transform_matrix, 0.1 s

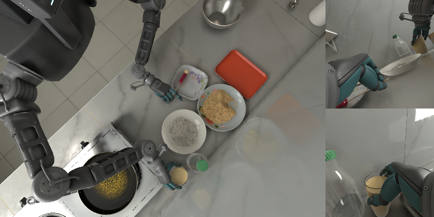R 676 -268 101, 65 21 -73, 47 -87 17, 75, tips 25 5 124, 21 101 124, 2 88 127, -15 79 123. L 483 32 40, 70 -21 -69, -70 0 -71, 0, tips 18 -26 126, 19 -40 116, 5 -42 113, -13 -107 122. Base. Camera 552 -173 1062, -8 15 -99, 89 46 0
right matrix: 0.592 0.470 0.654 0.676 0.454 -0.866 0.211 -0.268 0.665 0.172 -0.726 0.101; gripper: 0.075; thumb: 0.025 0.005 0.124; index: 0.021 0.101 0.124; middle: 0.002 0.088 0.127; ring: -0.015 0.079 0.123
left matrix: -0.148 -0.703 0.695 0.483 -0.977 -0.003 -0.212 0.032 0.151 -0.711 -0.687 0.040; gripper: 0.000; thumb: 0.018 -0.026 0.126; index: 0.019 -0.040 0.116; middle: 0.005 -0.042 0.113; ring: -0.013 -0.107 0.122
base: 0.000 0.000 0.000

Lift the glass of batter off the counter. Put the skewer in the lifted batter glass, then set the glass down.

right matrix: 0.592 0.470 0.654 0.677 0.454 -0.866 0.211 -0.268 0.666 0.172 -0.726 0.102; gripper: 0.060; thumb: 0.020 0.049 0.114; index: 0.022 0.097 0.126; middle: 0.004 0.071 0.125; ring: -0.012 0.061 0.119
left matrix: -0.148 -0.703 0.695 0.483 -0.977 -0.004 -0.212 0.032 0.152 -0.711 -0.686 0.040; gripper: 0.010; thumb: 0.018 -0.015 0.126; index: 0.019 -0.041 0.116; middle: 0.005 -0.042 0.112
